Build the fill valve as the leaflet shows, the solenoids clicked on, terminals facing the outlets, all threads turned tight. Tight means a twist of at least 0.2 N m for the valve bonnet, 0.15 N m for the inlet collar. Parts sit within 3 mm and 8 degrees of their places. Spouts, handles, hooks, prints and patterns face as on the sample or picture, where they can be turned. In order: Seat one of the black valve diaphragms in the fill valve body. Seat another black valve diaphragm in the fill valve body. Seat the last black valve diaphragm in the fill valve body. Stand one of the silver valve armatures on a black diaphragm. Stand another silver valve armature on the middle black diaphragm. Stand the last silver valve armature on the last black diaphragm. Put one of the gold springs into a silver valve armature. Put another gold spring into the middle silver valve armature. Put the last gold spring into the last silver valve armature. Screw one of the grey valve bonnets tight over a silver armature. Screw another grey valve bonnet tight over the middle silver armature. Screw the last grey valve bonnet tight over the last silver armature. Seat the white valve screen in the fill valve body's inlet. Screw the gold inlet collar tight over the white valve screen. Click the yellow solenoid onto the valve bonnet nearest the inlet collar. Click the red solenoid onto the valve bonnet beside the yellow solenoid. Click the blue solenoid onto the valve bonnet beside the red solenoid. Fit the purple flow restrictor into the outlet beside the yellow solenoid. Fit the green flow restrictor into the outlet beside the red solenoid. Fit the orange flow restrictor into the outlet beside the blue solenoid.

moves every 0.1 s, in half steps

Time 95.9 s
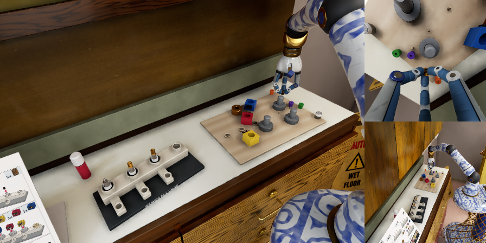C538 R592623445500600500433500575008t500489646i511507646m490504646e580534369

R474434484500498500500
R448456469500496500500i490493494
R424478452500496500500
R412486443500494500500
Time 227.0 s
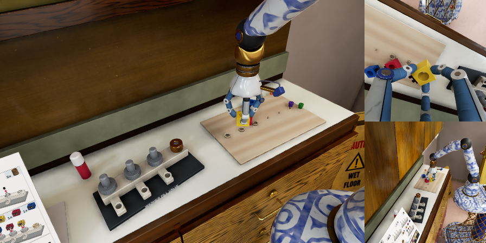C538 R538610386500600501407500462034t500472645i517510645m477514645e564502324

R416492479499586502500m532479479e457508489
R418498479499586502500
R422500481499586502500
R424500481500586500500
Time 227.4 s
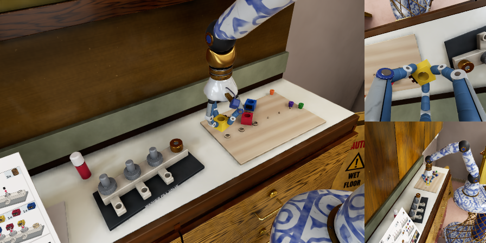C538 R518608381500600500406500534034t500472645i517510645m477514645e555504322

R425500479500588500500
R425500479499588502500
R422500481501586503500
R420500480501586503500
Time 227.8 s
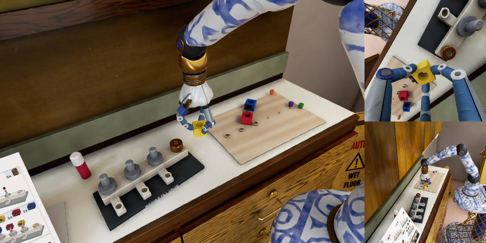C538 R503608377500600500440501580034t500472645i517510645m477514645e544508320

R414500478499586502500
R409498476499586502500
R407500475502582501500i470484479m532478478
R409500476502572501500
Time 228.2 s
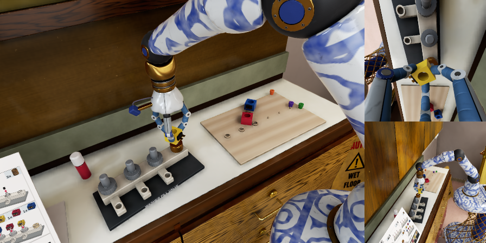C538 R484608373500600500501500600034t500472645i517510645m477514645e532515316

R418500479499558502500
R441502485499538502500
R465502492501522503500
R485502495501510503500
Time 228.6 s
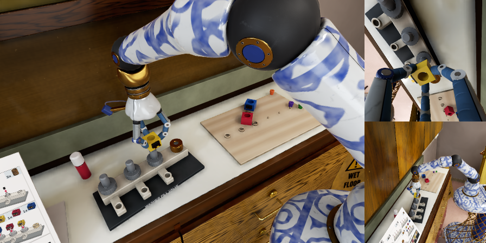C538 R468608368501600500538500592034t500472645i517510645m476514645e524522315

R496500499
hold
hold
hold
R503508499
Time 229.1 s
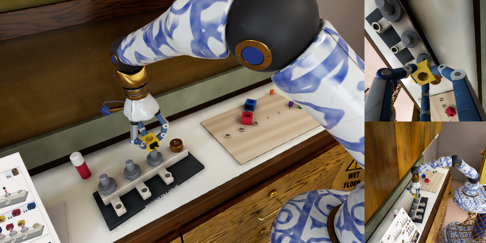C538 R467609368500600500541500591034t500472645i517510645m476514645e524522315

R504516499
R504520499498500499500
R502522501i471483480
R500528500
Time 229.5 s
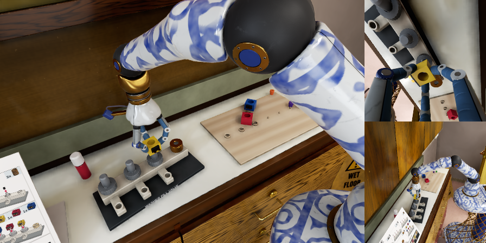C538 R467613368500600499541501591034t500472645i517510645m476514645e523523315

R501534498
R500530500
R500524500
R500520500
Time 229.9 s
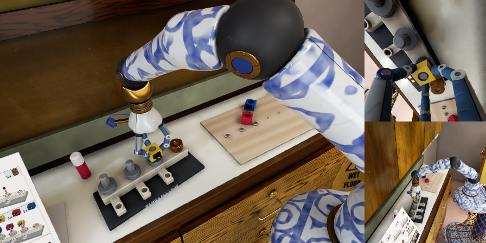C538 R467620368500600499541501591034t500472645i517510645m477514645e521525316

R500516500e491508495
R501520498
R501528498
R500532500i470482478m532480480
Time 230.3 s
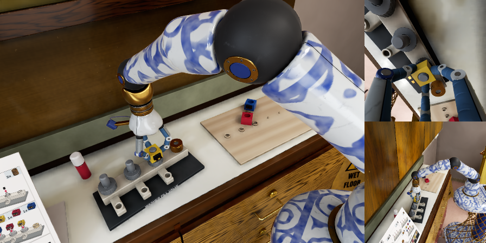C538 R467621368499600500541501591034t500472645i517510644m477514645e520526315

R500536500
R500536500
hold
R501528498
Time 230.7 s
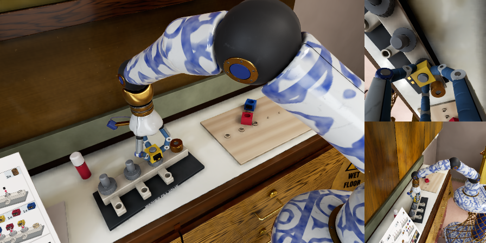C538 R467621368499600499541501591034t500472644i516510644m477514644e520527316

R501522498
R501512498
R503504499
R503498499
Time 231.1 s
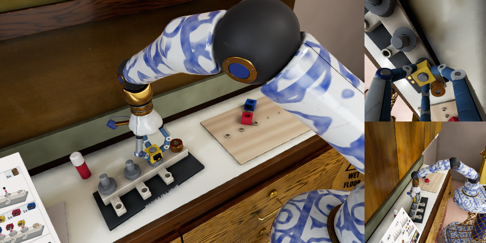C538 R467621368500600499541501591034t500472644i517510644m477514645e520526316

R501494498
R501494498
hold
R502494501
hold
Rt500520492i477486485m526484486
Rt500507498i491495496m509494497
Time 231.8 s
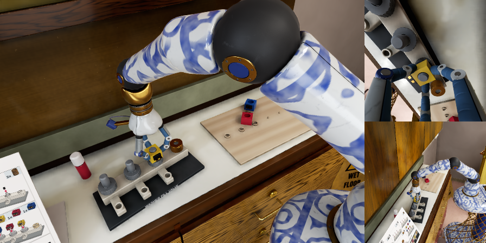C538 R467621368500600499541501591034t500472645i517510644m477514645e520526315

R501494498500498500500t500499500i500501500m500501500
R501496498i501501500m499501500
R501496498t500499499i501501499m499501499
R502486501t500498499i501500499m499500499
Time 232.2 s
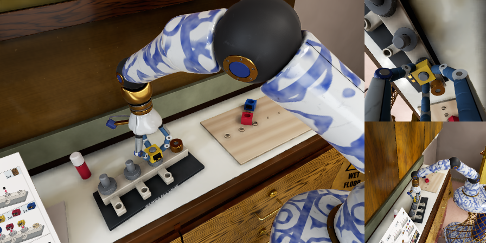C538 R467620368500600499540501592040t500469645i520512645m475516645e520526315

R502472501500498500500t500495500i505502500m496501500
R508458503500494500500t500493501i511506501m495502501
R516450508500490500500
R540456525500478500500t500496501i509505501m496502501
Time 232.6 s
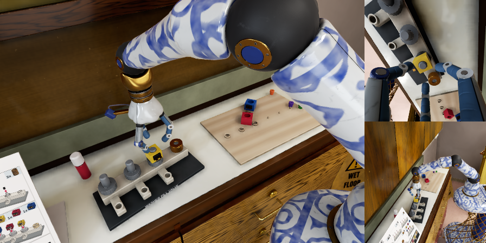C538 R470610369500600500534500594054t500462646i529517646m470518646e524522315

R565470538500464500500t500499501m497501501
R581486546500454500500
R589496549500446500500
R590502551501438498500m499500500
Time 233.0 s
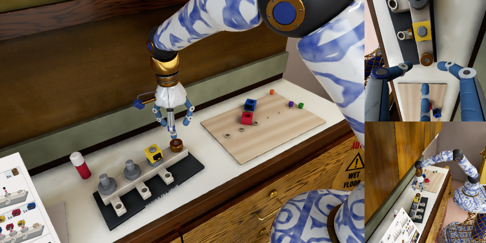C538 R485608378499600500503500600059t500462647i532519646m468519647e534515320

R591506554501432498500
R590506551499428497500
R592506552501424498500
R592506552500422500500
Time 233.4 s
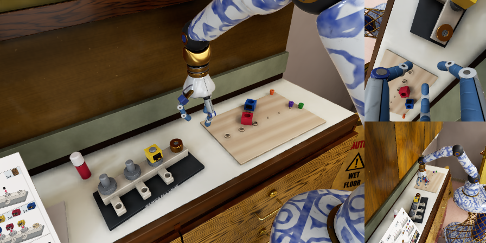C538 R508609391499600500444500583059t500462647i532519646m467519647e543511327

R591506554500424500500
R589506553501424498500
R590506551501424498500
R590506551501428498500
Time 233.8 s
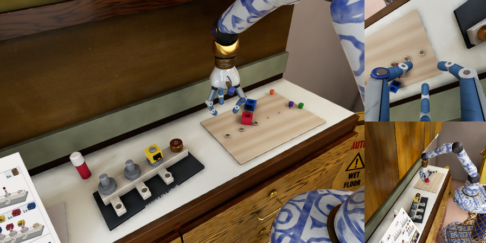C538 R528610403500600500408500540059t500462647i532519646m467519647e553510335

R590510551500434500500e531508532
R586520550500438500500
R578530545501444498500
R562546535501454498500
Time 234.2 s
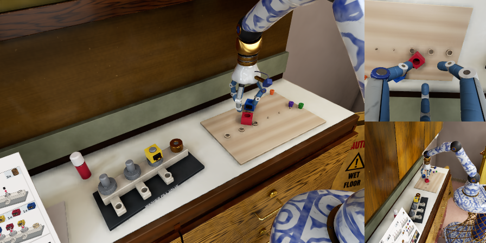C538 R546616413500600499400500496059t500462647i532519646m467519647e560513343

R544556524500466500500
R523548513500478500500
R509532505502486501500
R502516501
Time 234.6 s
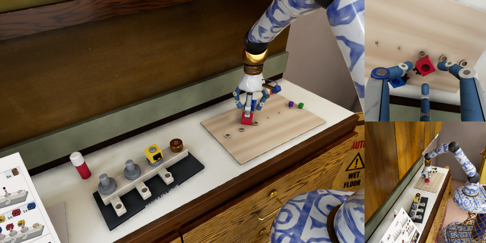C538 R550625416499600499402499480059t500462647i532519646m467519647e562517350

hold
hold
hold
R498506499
R496514499500502500500
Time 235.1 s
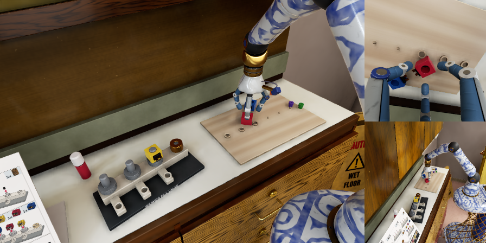C538 R550626416499600500402499481059t500462647i532519646m467519647e562517350

R496522499500504500500
R498526499500504500500
R498524499
R500518500t500503500i498499500m503499500
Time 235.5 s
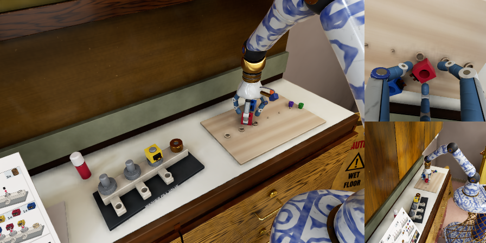C538 R550632415500600499401499483059t500462647i532519646m467519647e561519352

R500508500t500505500i497498500m505497500
Rt500505500
Rt500505500i497498501m504497500
Rt500505500i497498501m505497500
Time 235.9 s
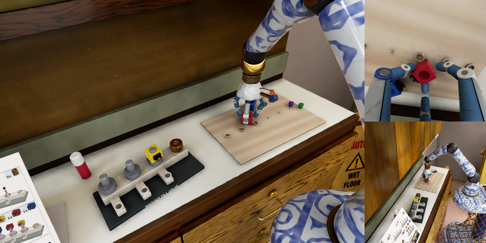C538 R550632416499600500401499483049t500468647i529517647m472516647e561520353

R500500500500498500500t500505500i496498500
Rt500502500i495497500m502499500
Rt500499500i495497500m500500499
Ri496497500
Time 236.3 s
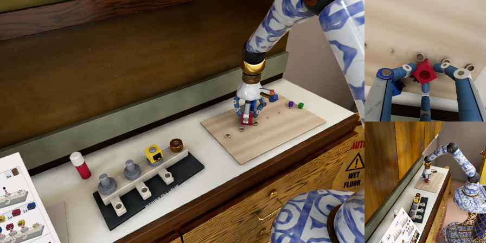C538 R550632416499600500402499482043t500469647i524514647m474516647e561520353

R502500501500498500500i495497500
Ri495497500
Ri495497500m499500500
Rt500506498i493496497m506496498
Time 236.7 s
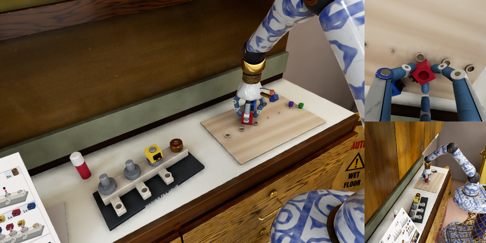C538 R550632416499600500402499481041t500469647i520511647m473516646e561520353

Rt500518493i480489488m520488491
Rt500528487i470483478m532481481
R500496500t500529486i469482476m534480478
R500486500
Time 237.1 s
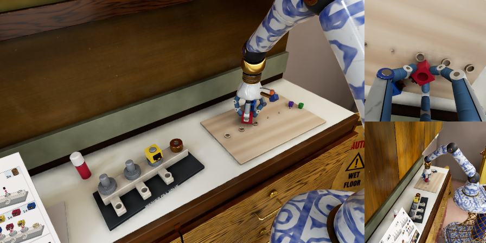C538 R550632416499600499402499481033t500473645i515509644m476515645e561519353

R500470500500502500500i471483478
R500444500500510500500
R497422497500520500500
R481416489500528500500
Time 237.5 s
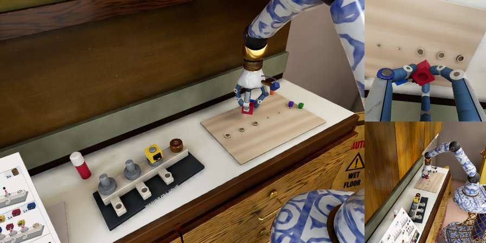C538 R549618415499600500400499492033t500473645i516509644m476515645e562515348

R461424478500536500500
R437446463500542500500
R419468452500548500500
R409484446498554499500
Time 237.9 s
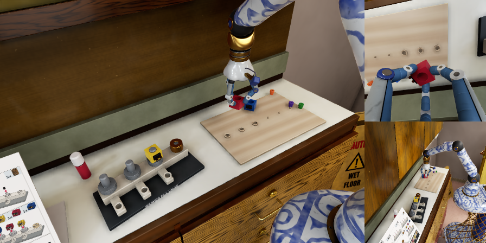C538 R537608408500600501402499520033t500473645i516509644m476515645e558510338

R405494445498558499500
R405498445499562502500i472483479m532479478
R405500445499564502500
R406500443499564502500
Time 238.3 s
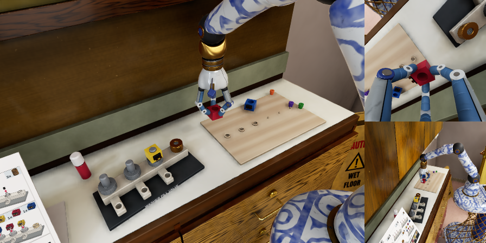C538 R514608394500600500425500566033t500473645i516509644m476515645e550510331

R406500443500566500500
R406498443500568500500e449514465
R403498444499568502500
R404500442499564502500
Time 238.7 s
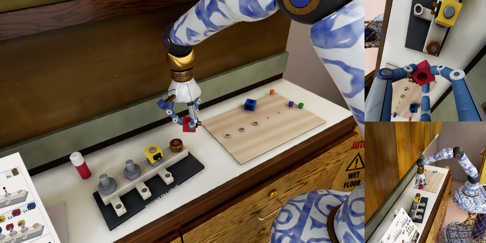C538 R495608383500600500461500592033t500473645i516509644m476515645e539512323

R406500443499562502500
R406500443499560502500
R405500445499556502500
R407500446500552500500i472484480m532478478
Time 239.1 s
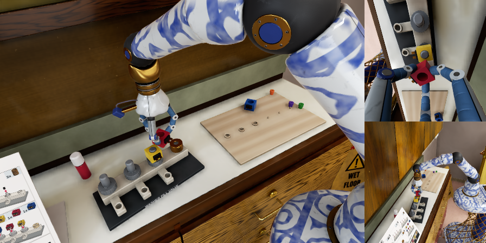C538 R472608369500600500510500599033t500473645i516509644m476515645e529518317

R409500446500548500500
R413500448499540502500
R423500453501532503500
R446502466501520503500
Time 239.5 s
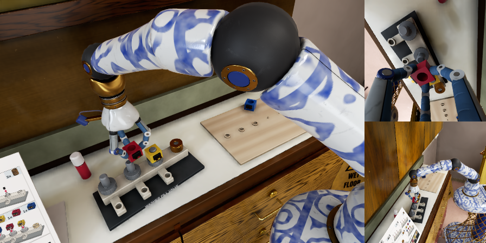C538 R454608358500600500538500593033t500473645i515509644m476515645e519527312

R467502480499512502500
R486500491
R496500499
hold
hold
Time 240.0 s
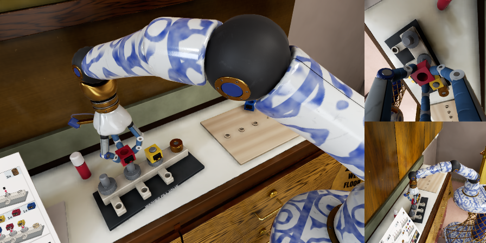C538 R451608356500600500541500591033t500473645i515509644m476515645e517530312

R502508505493504495500
R502518505488506492500
R501522504492504493500
R499522502i473484481m532478477
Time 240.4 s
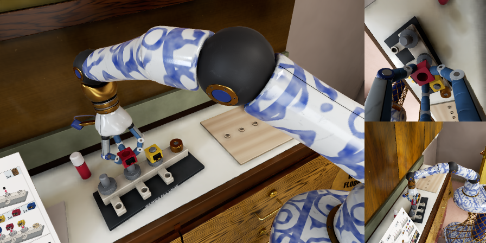C538 R451611357504600495544503590033t500473645i515509644m476515645e514534315

R501526498
R502534501
R500532500
R500526500
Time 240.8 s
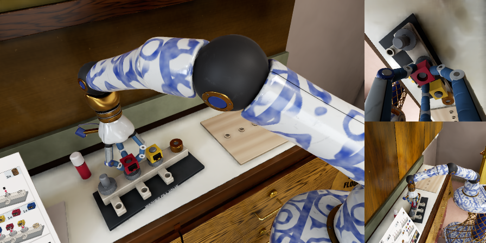C538 R451618357504600494544503590033t500473646i516509644m476515645e513536316

R500520500
R502516501
R502520501
R500528500
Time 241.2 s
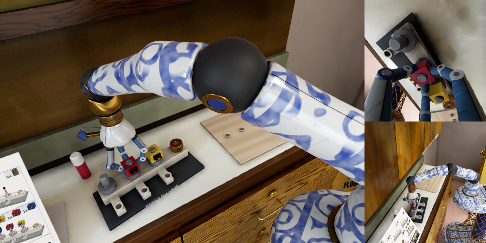C538 R451621357504600494544504590033t500473645i515509644m477514645e513537316

R500532500i471483478m532481479
R500536500
hold
hold
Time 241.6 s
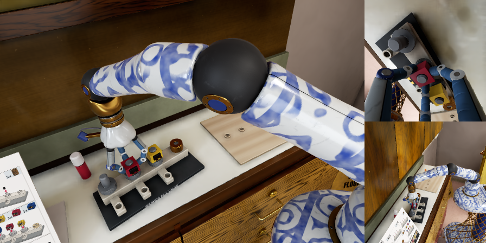C538 R451621357503600494544504590032t500473645i514509643m476515644e512537316

R502528501
R502520501
R500512500
R500504500
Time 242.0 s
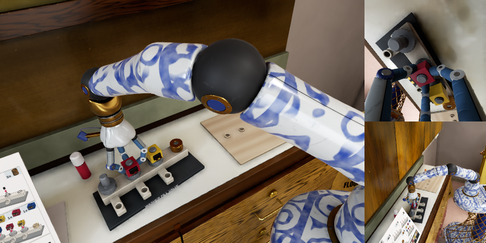C538 R451621357504600494544504590032t500473645i514509643m476515644e512537316

R502498501
R502492501
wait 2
Rt500521491i478487486m526484487
Rt500507498i492495496m509494497
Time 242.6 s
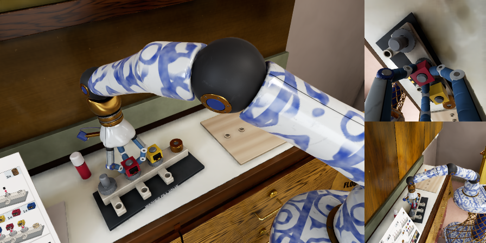C538 R451621357504600494544503590033t500473645i515509644m476515645e513537316

Rt500499500i500501500m499500500
R500492500500498500500t500499500i501501500
R500484500t500499499m499501499
R503472499t500499499i501501499m499501499
